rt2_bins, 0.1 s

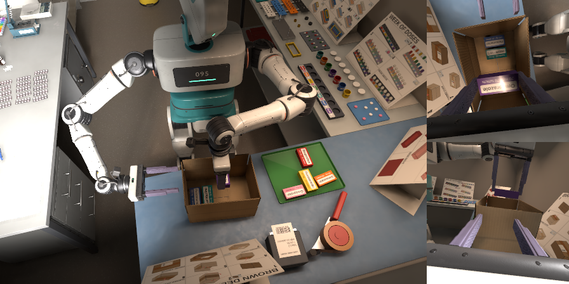R 444 -139 162, 2 100 0, 100 -2 -1, 76. L 472 25 234, 0 0 -100, -100 0 0, 95. Base. Camera 886 -30 1086, -54 5 -84, 11 99 -1

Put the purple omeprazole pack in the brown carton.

0 128 128 128 128 128 128 104 128 128 124 128 128 128 70 128 128 128
